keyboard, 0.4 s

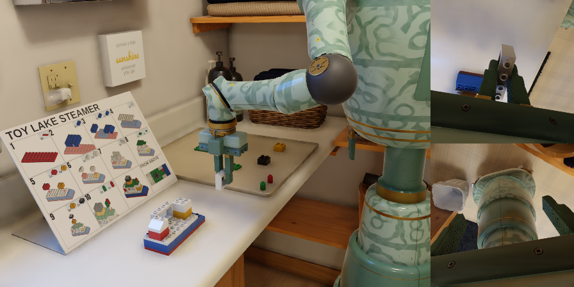R 476 508 1260, 0 100 0, 99 0 12, 110. L 4 431 953, 0 100 1, 87 0 -50, 14. Base. Camera 522, -2 34 94, 100 5 0

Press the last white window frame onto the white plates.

L> a55 r10 s74 q1 x14
